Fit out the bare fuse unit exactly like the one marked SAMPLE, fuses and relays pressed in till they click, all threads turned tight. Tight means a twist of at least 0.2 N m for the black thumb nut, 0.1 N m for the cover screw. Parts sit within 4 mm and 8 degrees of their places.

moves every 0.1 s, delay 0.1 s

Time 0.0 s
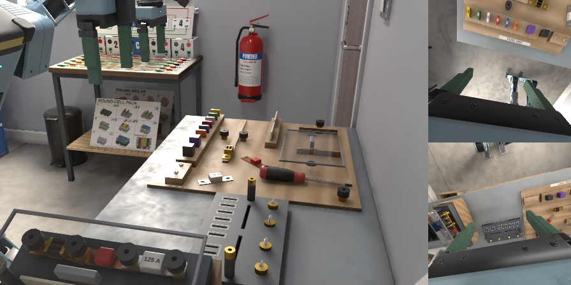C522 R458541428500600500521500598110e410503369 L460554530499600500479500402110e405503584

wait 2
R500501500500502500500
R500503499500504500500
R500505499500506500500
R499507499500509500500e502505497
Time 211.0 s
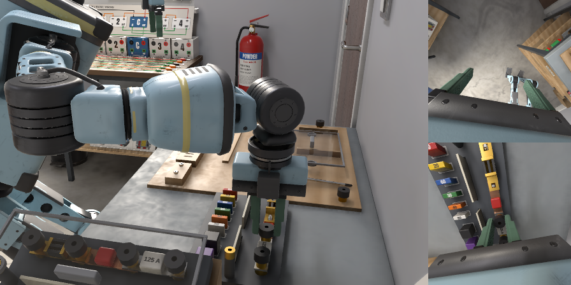C522 R523599396500600501599500484024e447543382 L448554635499600500533500406110e373504652

hold
hold
hold
R500500500500523501506
R500500500501545501500
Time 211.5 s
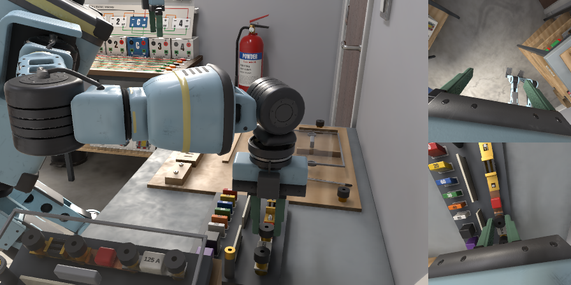C522 R523599396500600501598500480024e447543382 L448554634499600500533500406110e373504652

R500500500501553501500
R500500500500553501500
R500500500500553501500
R500500500501553501500
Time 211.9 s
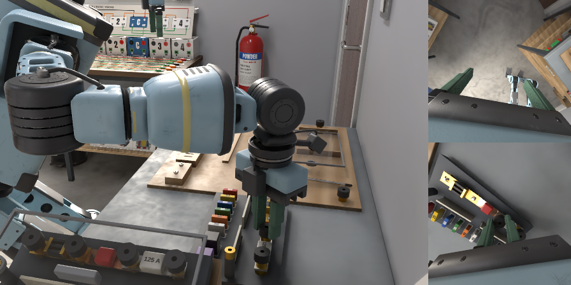C522 R524599396500600501555501416024e447543382 L448554634499600500533500406110e373504652

R500500500501554501500
R500500500501554501500
R500500500501554501500
R500500500501554501500
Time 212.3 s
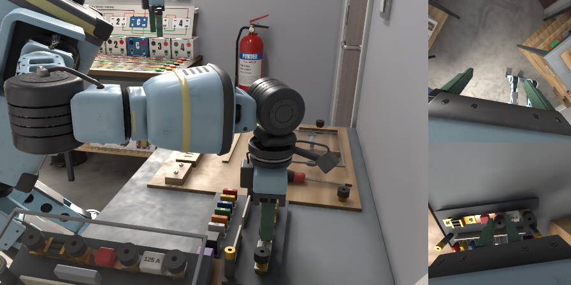C522 R524600396500600502478502402024e447542382 L448554634499600500533500406110e373504652

R500500500500553500500
R500500500500553500500
R500500500500554500500
R500500500500554501500
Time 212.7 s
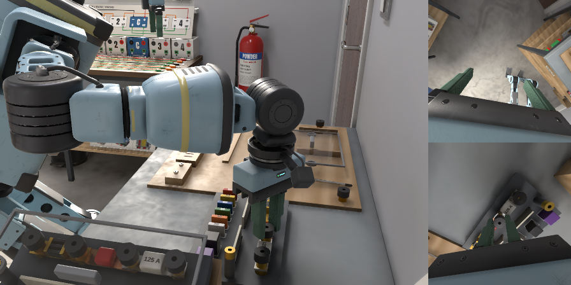C522 R523600396501600501415501448024e447542382 L448554634499600500533500406110e373504652

R500500500501553501500
R500500500500553500500
R500500500500554501500
R501500500500554501500e501504500
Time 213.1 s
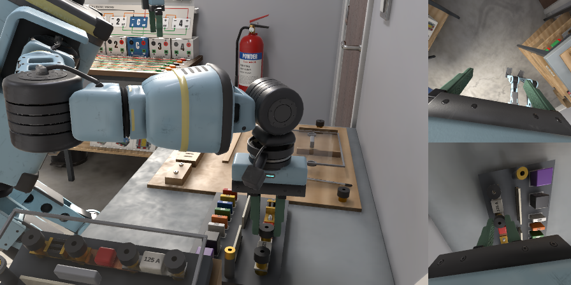C522 R523600396501600501403500525024e447542382 L448554634499600500533500406110e373504652

R501500500500554501500
R501500500500550500500
R501500500500531500500
R501500500500511500500
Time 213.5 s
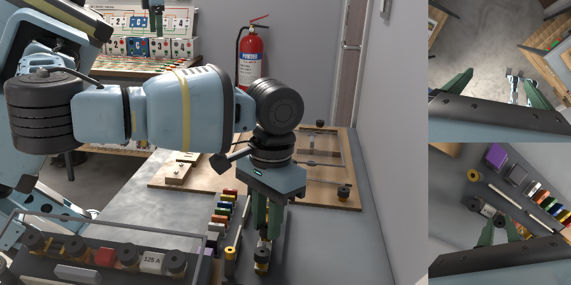C522 R523600396500600500446500584024e447543382 L448554634500600500533500406110e373504652

hold
hold
R501500500500477500510
R501500500500454500500
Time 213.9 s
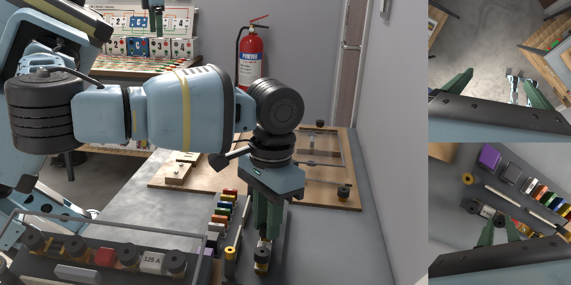C522 R523600396500600500446500584024e447543382 L448554634499600500533500406110e373504652

R500500500500445500500
R500500500500445500500
R500500500500445500500
R500501500500445500500
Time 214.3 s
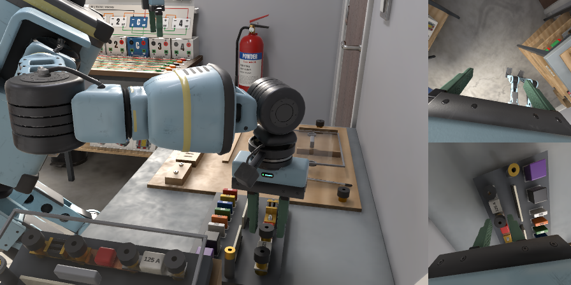C522 R524600396500600501402500519034e447542382 L448554634499600500533500406110e373504652

R500500500500445500500
R500500500500445500500
R500500500500445500500
R500500500500445500500
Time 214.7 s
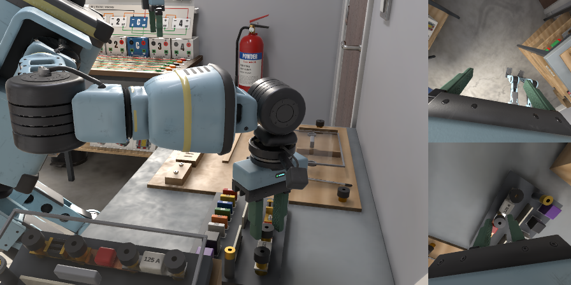C522 R524600396499600501419500441034e447542382 L448554634499600500533500406110e373504652

R500500500500446500500
R500500500500445500500
R500500500500445500500
R500500500500445500500
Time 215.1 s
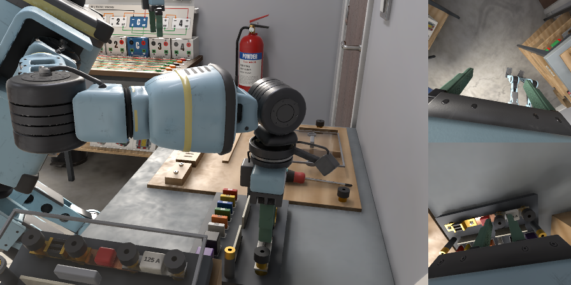C522 R524600396499600501488500401034e448542382 L448554634499600500533500406110e373504652

R500500500500445500500
R500500500500445500500
R500500500500445500500
R500500500500445500500e499502499
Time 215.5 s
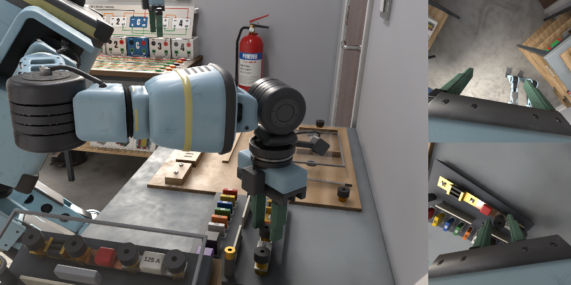C522 R524600396499600500565501424034e448542382 L448554634499600500533500406110e373504652

R500500500500445500500
R500500500500445500500
R500500500500446500500
R500500500500446500500
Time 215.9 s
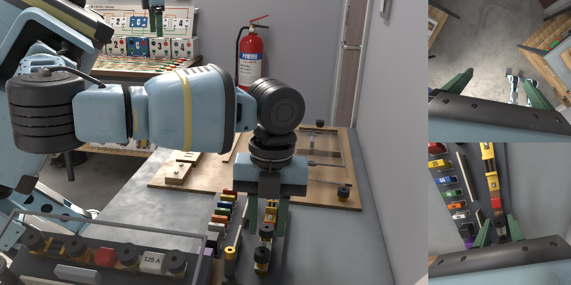C522 R524600396500600500600500496034e447542382 L448554634499600500533500406110e373505652

R500500500500445500500
R500500500500445500500
R500500500500445500500
R500500500500445500500
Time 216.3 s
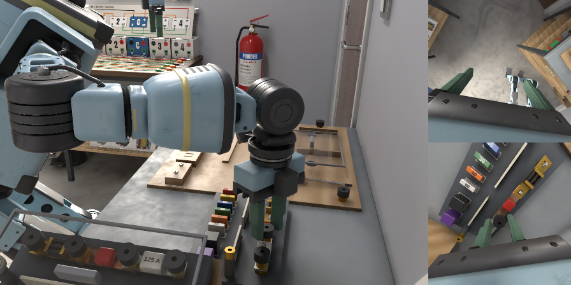C522 R524600396500600500571500570034e447542382 L448554634499600500533500406110e373505652

R500500500500445500500
R500500500500449500500
R500500500500468500500
R500500500500488500500
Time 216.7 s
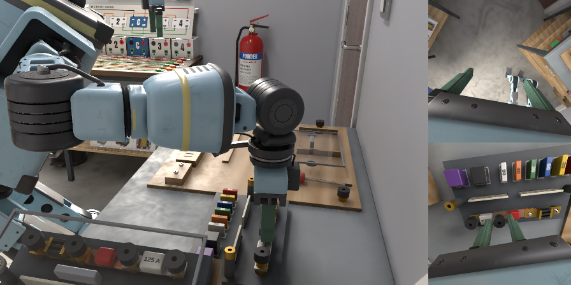C522 R524600396500600501504499600034e447542382 L448554634499600500533500406110e373505652

hold
hold
R500500500500523500487
R500500500500546501500
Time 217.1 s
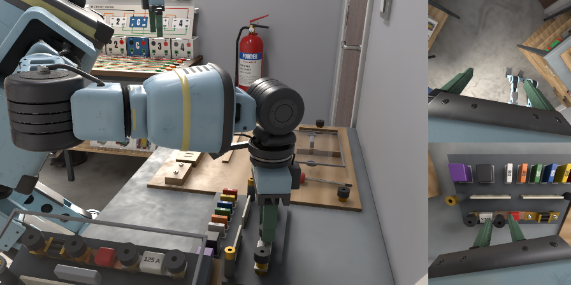C522 R524600396500600501503499600034e447542382 L448554634499600500533500406110e373505652

R500500500500555501500
R500500500500555500500
R500500500500555500500
R500500500500555500496
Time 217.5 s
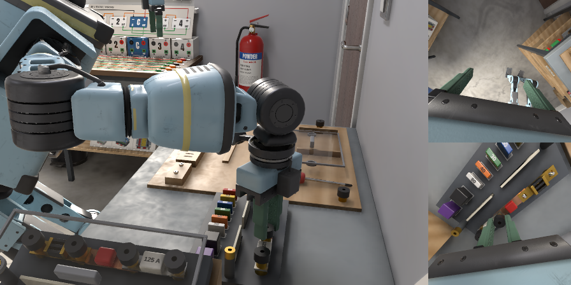C522 R523600396500600501574500567024e447542382 L448554634499600500533500406110e373505652

R500500501501555500500
R500500501501555500500
R500500501501555500500
R500500501501555500500
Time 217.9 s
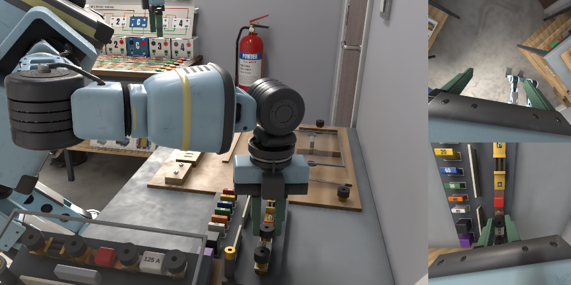C522 R523600396500600501600500491024e447541382 L448554634499600500533500406110e373505652

R500500501501555500500
R501500501501555500500
R501500501501554501500
R501500501501555501500
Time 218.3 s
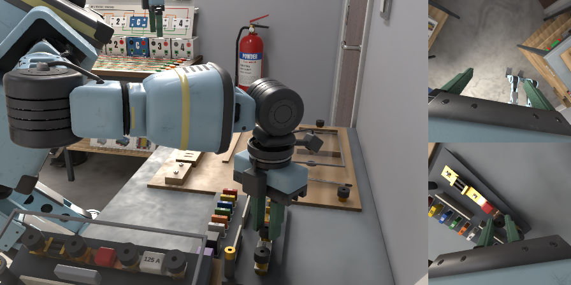C522 R523600396500600501561501421024e447541382 L448554634499600500533500406110e373505652

R501500500501555500500e500503499
R501500500500555500500
R501500500500555500500
R501500500501555500500
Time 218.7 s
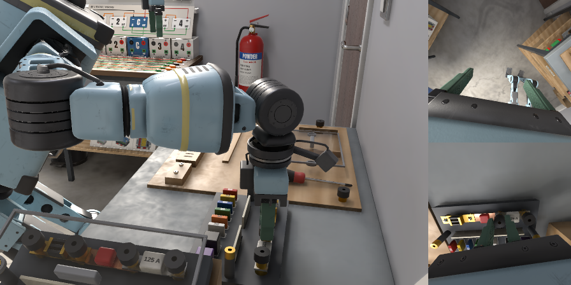C522 R523600396500600501484501401024e447541382 L448554634499600500533500406110e373505652

R501500500501555500500
R501500500501555500500
R501500500501555500500
R501500500500555500500
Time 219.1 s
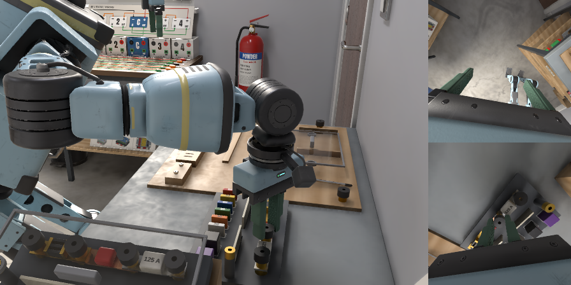C522 R523600396501600501417501445024e447541382 L448554634499600500533500406110e373505652

R501500500500555500500
R501500500501555500500
R501500500501555500500
R500500500500555500500
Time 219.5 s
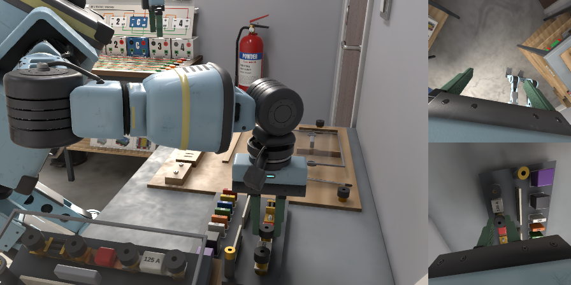C522 R523600396501600501403500524024e447541382 L448554634499600500533500406110e373505652

R500500500500555500500
R500500500500551500500
R500500500500532500500
Re501504499
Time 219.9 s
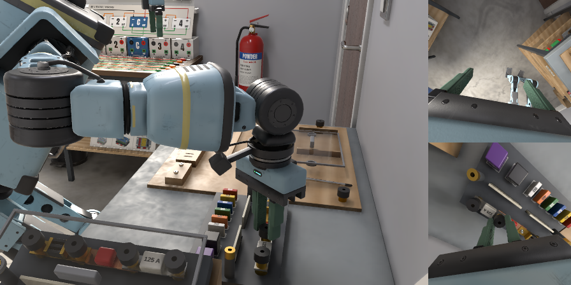C522 R523600396501600500446500584024e447540382 L448554634499600500533500406110e373505652

R500500500500502500500
hold
hold
R500500500500477500510
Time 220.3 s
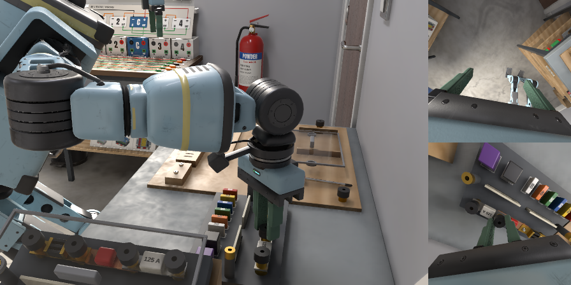C522 R523600396501600500449500586024e447541382 L448554634499600500533500406110e373505652

R500500500500454500500
R500500500500446500500
R500500500499445501500
R500501500499445501500
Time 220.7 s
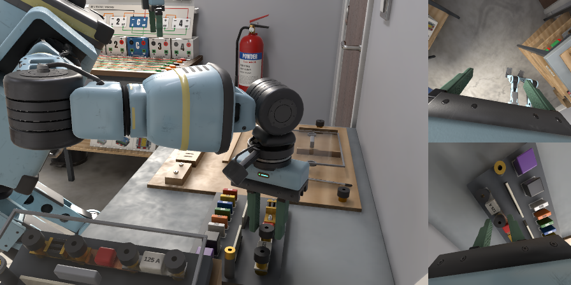C522 R523600396501600501408500539034e447541382 L448554634499600500533500406110e373505652

R500501500499445500500
R500500499500445500500
R500499499500445500500
R500500500499445500500
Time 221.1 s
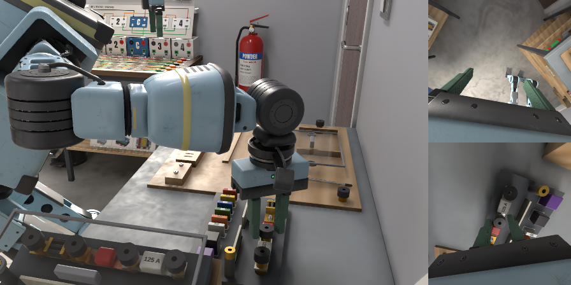C522 R523600396500600500409500459034e447541382 L448554634499600500533500406110e373505652

R500500500499445500500
R500500500499445500500
R500500500500445500500
R500500500500445500500
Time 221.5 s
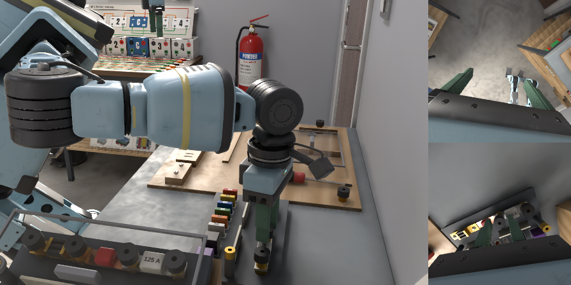C522 R523600396501600499468500405034e447541382 L448554634499600500533500406110e373505652

R500500500499445500500e500503499
R500500501499445500500
R501500501500445500500
R500500500499445500500
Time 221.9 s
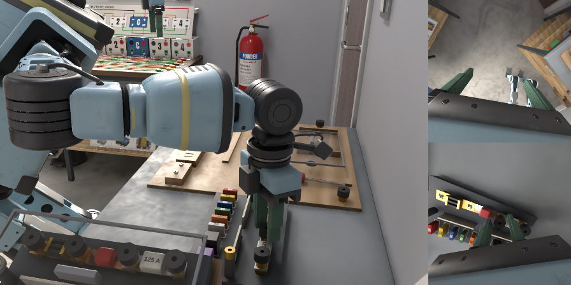C522 R524600396501600500548499412034e447541382 L448554634499600500533500406110e373505652

R500500500499445500500
R500500500499445501500
R500500500500445501500
R500500500500445500500
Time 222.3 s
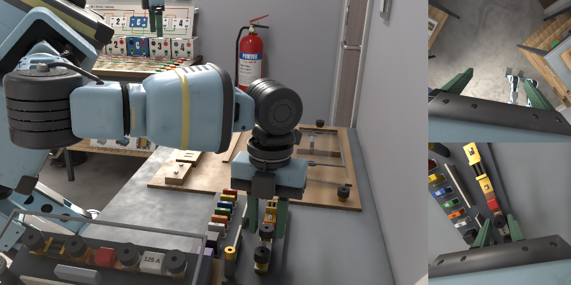C522 R524600396501600500597499476034e447541382 L448554634499600500533500406110e373505652

R500500499499445500500
R500500500499445500500
R500500501500445500500
R500500500500445500500
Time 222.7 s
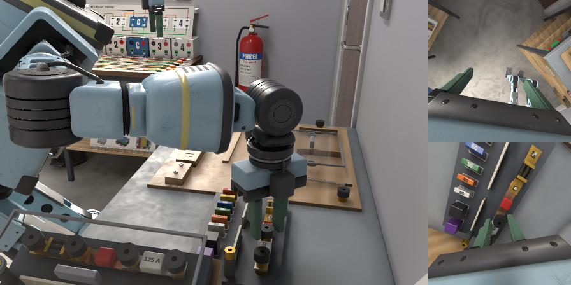C522 R524600396501600500584499555034e447541382 L448554634499600500533500406110e373505652

R500500500499445500500
R500500500499445500500
R500500500499449500500
R500500500499468500500
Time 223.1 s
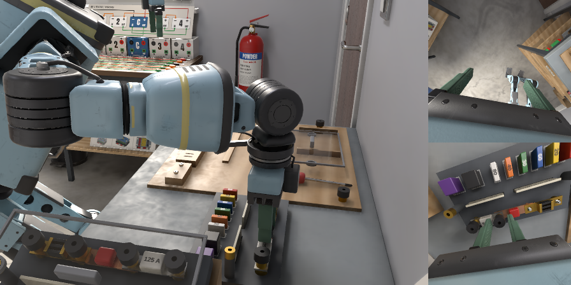C522 R524600396501600501517499599034e447540382 L448554634499600500533500406110e373505652

hold
hold
hold
R500500500501523500487
